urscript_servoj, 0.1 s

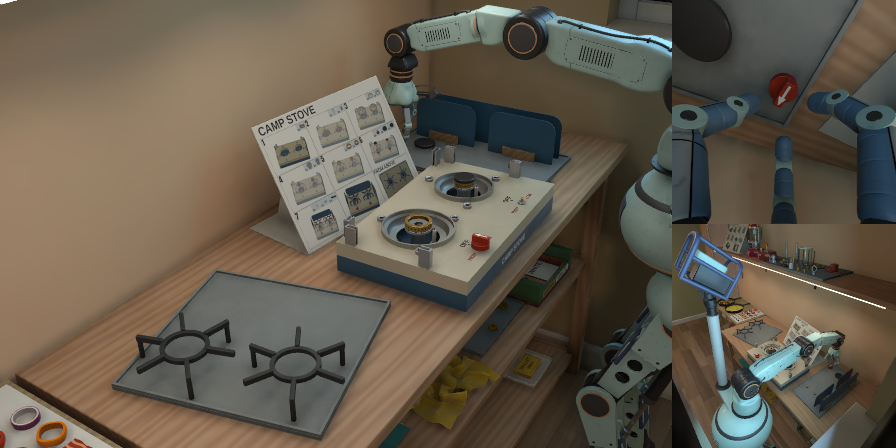R joints 3 70 32 2 70 -87, 709 -26 900, 4 3 -100, 11 99 3, 48, tips 0 -32 146, 28 16 146, -28 16 146. Torso joints 309. Base. Camera -269 1634 1714, 51 -71 -49, -82 -57 -4
servoj([0.0464, 1.2158, 0.5662, 0.0371, 1.2287, -1.5179])
rq_move(169)
set_thumb([0.000, -0.032, 0.146])
set_index([0.028, 0.016, 0.146])
set_middle([-0.028, 0.016, 0.146])
set_torso([0.309])
set_base([0.000, 0.000, 0.0000])

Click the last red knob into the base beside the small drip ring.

servoj([0.0463, 1.2282, 0.5610, 0.0371, 1.2215, -1.5183])
set_middle([-0.027, 0.016, 0.146])
